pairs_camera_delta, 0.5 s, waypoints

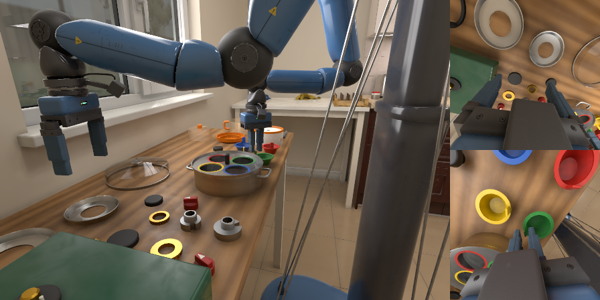R 106 -8 863, 3 95 31, 96 -11 24, 17. L -279 17 488, 3 95 30, 16 -30 94, 94. Base. Camera 322, -3 -95 -30

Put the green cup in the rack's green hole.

R: position x=+0 y=+14 z=+5 rotation rx=+0.0 ry=+0.5 rz=+0.1 grip=-17 | L: position x=+0 y=+0 z=+0 | base forward=+0 left=+0 turn_left=+0.0
